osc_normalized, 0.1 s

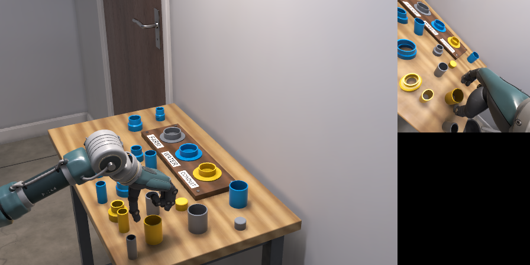R 362 -551 84, 0 0 -100, 100 0 0, 60, tips 15 9 124, 24 84 126, 6 85 125, -10 40 66, -21 39 60. Base. Camera -140 -1386 796, 54 70 -47, 79 -61 -1

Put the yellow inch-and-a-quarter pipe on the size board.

[0.001, 0.000, -0.059, 0.000, 0.000, 0.000, 0.20, 0.000, 0.017, 0.000, 0.000, -0.023, 0.000, 0.000, -0.020, 0.000, 0.000, 0.000, 0.000, 0.000, 0.000, 0.000, 0.000, 0.000, 0.000]
